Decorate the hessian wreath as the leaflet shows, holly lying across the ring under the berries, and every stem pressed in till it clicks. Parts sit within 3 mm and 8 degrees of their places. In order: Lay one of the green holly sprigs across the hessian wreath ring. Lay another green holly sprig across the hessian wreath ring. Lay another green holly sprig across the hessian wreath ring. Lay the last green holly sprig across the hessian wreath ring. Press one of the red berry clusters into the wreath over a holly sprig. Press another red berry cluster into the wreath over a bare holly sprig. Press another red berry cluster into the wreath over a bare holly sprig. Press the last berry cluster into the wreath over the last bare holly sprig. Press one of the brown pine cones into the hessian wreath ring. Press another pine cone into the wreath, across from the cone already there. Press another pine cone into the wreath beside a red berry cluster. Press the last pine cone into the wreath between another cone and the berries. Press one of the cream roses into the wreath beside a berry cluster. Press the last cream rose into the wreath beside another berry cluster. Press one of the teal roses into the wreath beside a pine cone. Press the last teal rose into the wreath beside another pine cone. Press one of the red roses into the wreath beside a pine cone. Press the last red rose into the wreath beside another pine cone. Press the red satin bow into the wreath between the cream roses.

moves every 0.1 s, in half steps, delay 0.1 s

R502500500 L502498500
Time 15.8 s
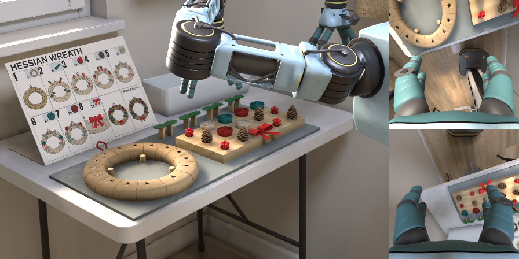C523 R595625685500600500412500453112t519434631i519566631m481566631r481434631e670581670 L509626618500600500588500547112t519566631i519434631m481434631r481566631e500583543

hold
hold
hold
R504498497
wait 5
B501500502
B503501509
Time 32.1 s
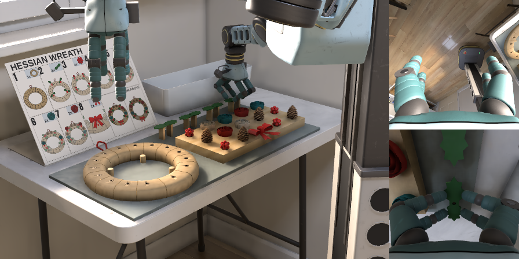C523 R531681749500600500428500569020t519482610i519518610m481518610r481482609e554602681 L467582493500600500495500600112t519566631i519434631m481434631r481566631e531539453

Rt500500497i500497496m500498496
Rt500505498i500493497m500493497r500507497
Ri500493498
Ri500492498m500493498r500508498
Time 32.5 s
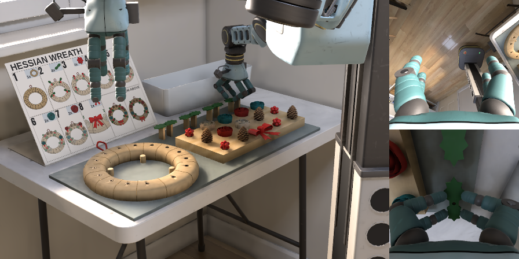C523 R531682749500600500428500569020t519482608i519518608m481518608r481481608e554602681 L467582493500600500495500600112t519566631i519434631m481434631r481566631e531539453

R502500500i500492497r500508497
R502492500i500492496m500492496r500508496
R502482498500496500500
R496460493500492500500
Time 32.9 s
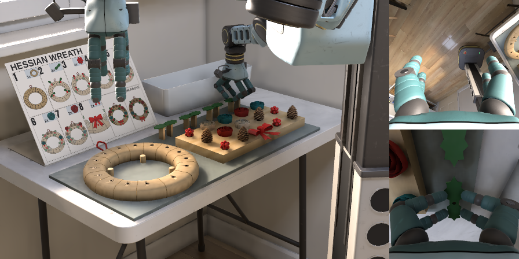C523 R531681749500600500428500569020t519482609i519518609m481518609r481482609e555602680 L467582493500600500495500600112t519566631i519434631m481434631r481566631e531539453

R492438479500490500500
R480430453500488500500
R463440420500488500500
R447460390498486500500
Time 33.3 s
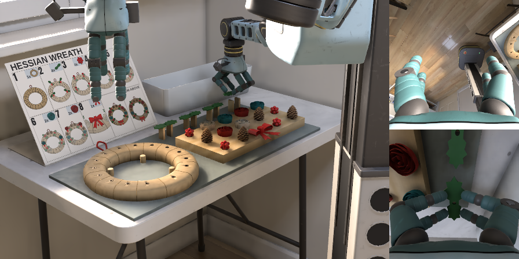C523 R530674747501600500425500566020t519482609i519518609m481518609r481482609e559604677 L467581493500600500495500600112t519566631i519434631m481434631r481566631e531539453

R439480371498486500500
R434492364498486500500
R433498362498486500500
R433500361496486501500
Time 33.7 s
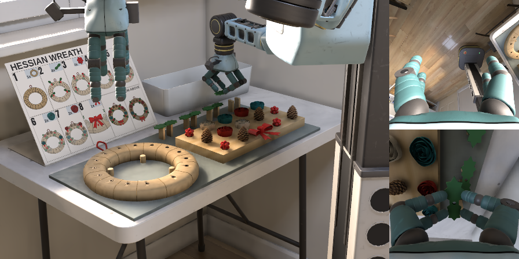C523 R521669728501600501420500560020t519482609i519518609m481518609r481482609e565611666 L467582493500600500495500600112t519566631i519434631m481434631r481566631e531539453

R433500361496486501500
R433500361496486503500
R431500361496488503500
R431500361498488502500
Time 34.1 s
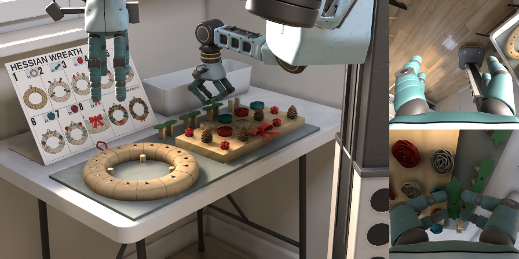C523 R509669704501600501415500552020t519482609i519518609m481518609r481482609e567616653 L467582493500600500495500600112t519566631i519434631m481434631r481566631e531539453

R431498361498486500500
R431498363498486500500e479516445
R433498362498486500500
R433500362498486500500
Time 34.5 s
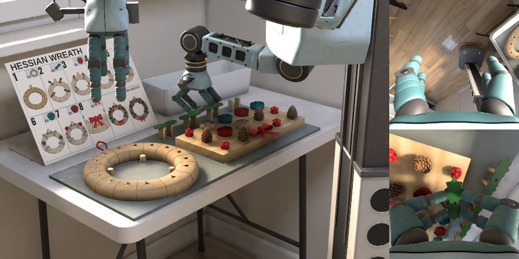C523 R499669684501600501412500547020t519482609i519518609m481518609r481482609e565618646 L467582493500600500495500600112t519566631i519434631m481434631r481566631e531539453

R433500362498486500500
R434500364498486500500
R434498364498486500500
R434498364498486500500
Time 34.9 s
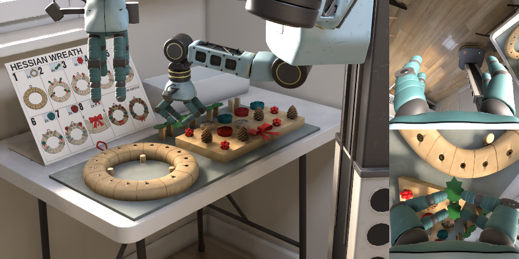C523 R488669662501600501408501540020t519482609i519518609m481518609r481482609e560620638 L467582493500600500495500600112t519566631i519434631m481434631r481566631e531539453

R434498364498486502500
R434498364498486502500
R434498364498486502500
R434498364498486500500
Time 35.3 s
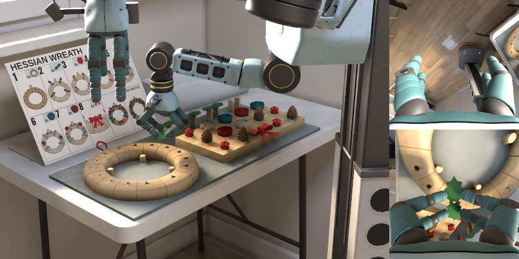C523 R478669640501600501406501533019t519482609i519518609m481518609r481482609e553621631 L467582493500600500495500600112t519566631i519434631m481434631r481566631e531539453

R434498364498486500500
R438500374498486502500
R444502385498486502500
R455504407498488502500e447490480
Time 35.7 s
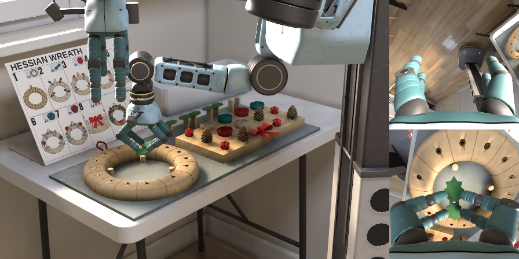C523 R467669618501600501403501525019t519483609i519518609m481518609r481482609e542620624 L467582493500600500495500600112t519566631i519434631m481434631r481566631e531539452

R468506431498490500500e456492495
R479506457
hold
hold
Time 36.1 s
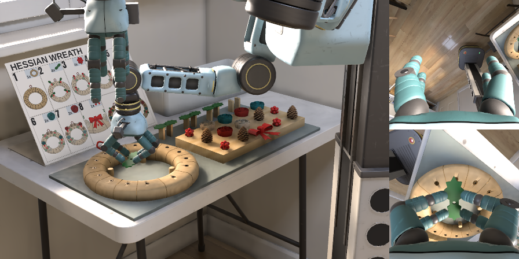C523 R460670605501600501402501520019t519483609i519518609m481517609r481483609e535619621 L467582493500600500495500600112t519566631i519434631m481434631r481566631e531539452

hold
R502500502498498502500
hold
hold
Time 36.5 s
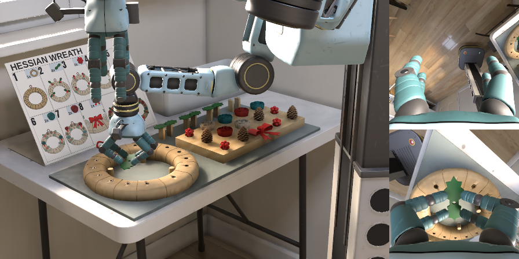C523 R460670604500600500402500519018t519483609i519517609m481517609r481483609e534618621 L467582493500600500495500600112t519566631i519434631m481434631r481566631e531539452

R501510496
R498522490
R496536482500502500500
R496544480e484496503
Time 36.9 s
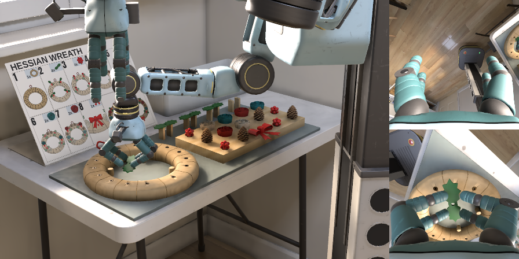C523 R459672603500600500402500518013t519485608i519514607m481514607r481486607e534618621 L467582493500600500495500600112t519566631i519434631m481434631r481566631e531539452

R497548484t500503499i500496499m500497499r500504499e482498514
R498546490t500501503i500501504m500501504r500499504e485500517
R499536496t500499502i500501503m500501503r500499503
Rt500498502i500503503m500503503r500497503
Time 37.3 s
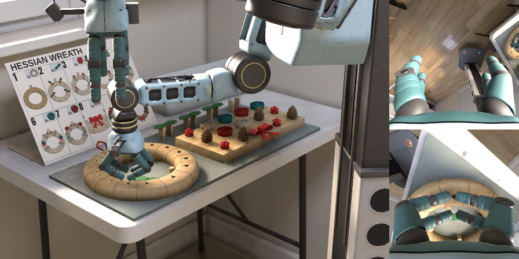C523 R459680600501600501402500519007t519488608i519511607m481511607r481490607e532618622 L467582493500600500495500600112t519566631i519434631m481434631r481566631e531539452

Rt500500501i500501501m500501501r500499501
Rt500501500r500499501
Rm500500501
R502496502
R502492502
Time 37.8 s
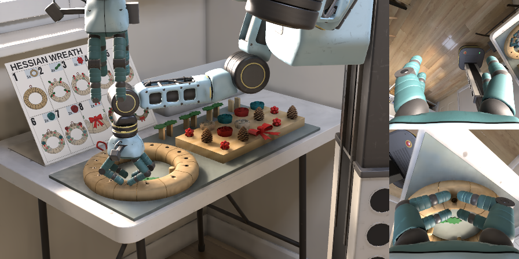C523 R458682600500600500402500519009t519488609i519512609m481512609r481488609e531618622 L467582493500600500495500600112t519566631i519434631m481434631r481566631e531539452

R502482502500504500500
R502472502500514500500
R503460505500526500500
R506452511500536500500
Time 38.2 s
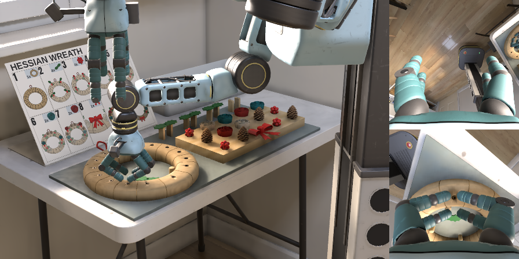C523 R458679600500600500403500523008t519488609i519512609m481512609r481488609e532618622 L467582493500600500495500600112t519566631i519434631m481434631r481566631e531539452

R511452522500544500500
R517456531500546500500
R520464541500548500500e519506513
R524476548500548498500e520508520
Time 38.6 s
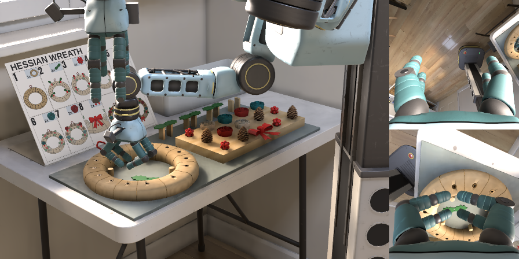C523 R460671603500600500411500545008t519488609i519512609m481512609r481488609e534619620 L467582493500600500495500600112t519566631i519434631m481434631r481566631e531539452

R525486554500550500500e522508520
R528494556500550498500
R528498556500548500500
R530500555502548500500
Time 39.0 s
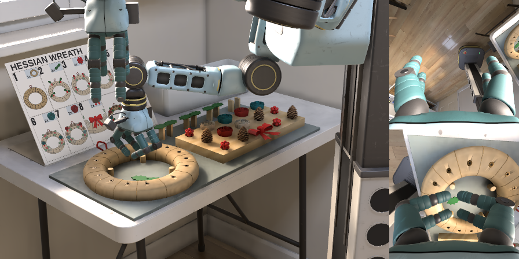C523 R464669611500600499426500568008t519488609i519512609m481512609r481488609e539620623 L467582493500600500495500600112t519566631i519434631m481434631r481566631e531539453

R527504552502548500500
R524506546502548500500
R520508539500544500500
R514506530500538500500
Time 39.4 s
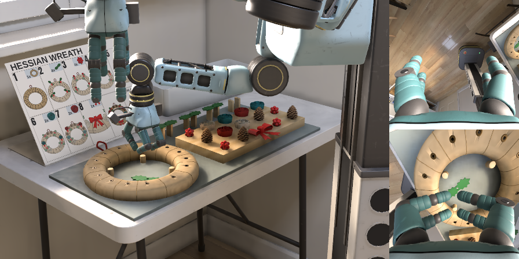C523 R468670620500600500450500586008t519488609i519512609m481512609r481488609e545620622 L467582493500600500495500600112t519566631i519434631m481434631r481566631e531539452

R510504520500528500500
R506502511
hold
hold
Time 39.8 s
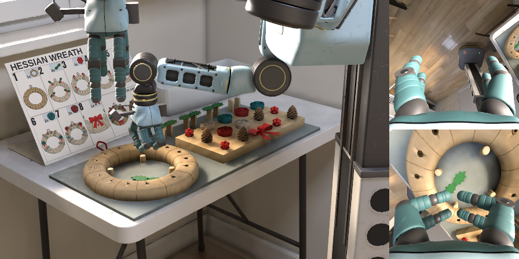C523 R469670622500600500460500592008t519488609i519512609m481512609r481488609e546620621 L467582493500600500495500600112t519566631i519434631m481434631r481566631e531539453

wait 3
R503500504
hold
hold
Rt500503503i500499503m500499503r500501503
Rt500514510i500498514m500498514r500502514
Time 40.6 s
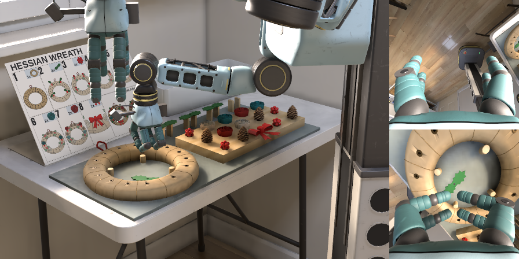C523 R469670622500600500460500592008t519488609i519512609m481512609r481488609e546620621 L467582493500600500495500600112t519566631i519434631m481434631r481566631e531539452

Rt500527513i500502525m500501525r500498525
Rt500537508i500501527m500500526r500500526
Rt500536498i500499518m500498518r500501518
Ri500492507r500503508
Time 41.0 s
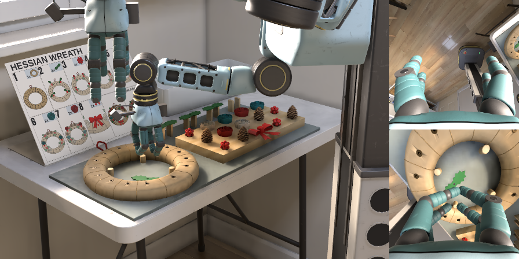C523 R469671622500600500460500592000t519508626i519518633m481513632r481486631e546620621 L467582493500600500495500600112t519566631i519434631m481434631r481566631e531539452

Rt500519489i500487501
Rt499513490i500489500m500498499
Rt497504496i500479494m500497495r500508494
Rt490493500i500482484m500500484r500504484
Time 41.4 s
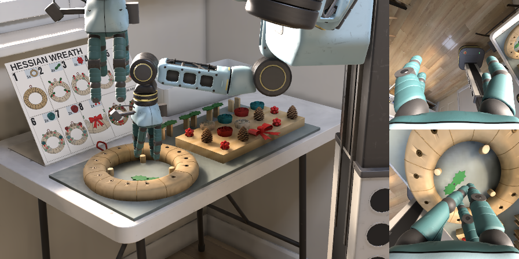C523 R469670622500600500460500592000t518519629i519530641m481510640r481489639e546620621 L467582493500600500495500600112t519566631i519434631m481434631r481566631e531539452

Rt485481503i500485470m500502471r500498474
Rt487483502i500490471m500504470r500494471
Rt492488500i500495478m500504478
Rt496495499i500499490r500496488
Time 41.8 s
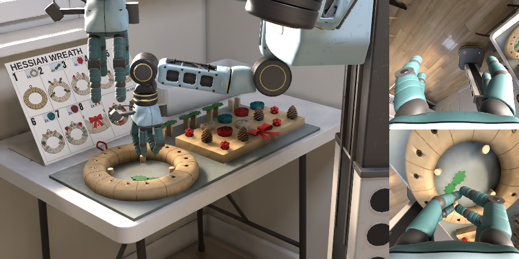C523 R469670622500600500460500592000t505504632i519515620m481509617r481492618e546620621 L467582493500600500495500600112t519566631i519434631m481434631r481566631e531539452

Rt498498500i500502496
Ri500501497m500501498
R500506502i500500497r500499499
R500522502t499501500i500498496
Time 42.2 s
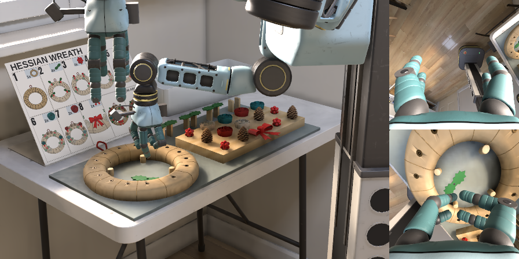C523 R469671622500600500460500592001t502498632i519515609m481512606r481488606e546620621 L467582493500600500495500600112t519566631i519434631m481434631r481566631e531539452

R500538502
R500554502t499502500
R500558502i500499499
R500556502500500500500i500499499
